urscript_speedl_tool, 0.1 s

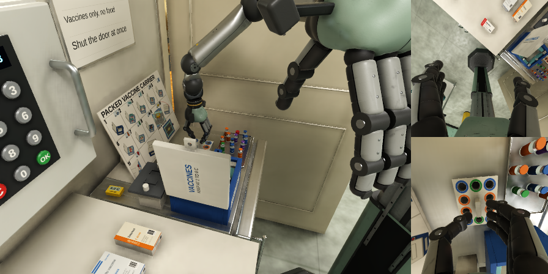R -27 586 852, 8 100 -2, 96 -8 -28, 26, tips 0 -23 145, 23 21 147, 0 21 147, -23 21 146. L 128 139 219, 0 100 0, -31 0 95, 126, tips 0 76 145, 23 -74 147, 0 -74 147, -23 -74 147. Base. Camera 665, 0 57 82, 100 -1 0

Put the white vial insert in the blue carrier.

speedl(in_tool([0.000, -0.001, 0.067, 0.00, 0.00, 0.00]), a=5) # right
rq_move(202) # right
set_thumb([0.000, 0.000, 0.000]) # right
set_index([0.000, 0.000, 0.000]) # right
set_middle([0.000, 0.000, 0.000]) # right
set_ring([0.000, 0.000, 0.000]) # right
speedl(in_tool([0.000, 0.000, 0.000, 0.00, 0.00, 0.00]), a=5) # left
rq_move(0) # left
set_thumb([0.000, 0.000, 0.000]) # left
set_index([0.000, 0.000, 0.000]) # left
set_middle([0.000, 0.000, 0.000]) # left
set_ring([0.000, 0.000, 0.000]) # left
set_base([0.000, 0.000, 0.00])
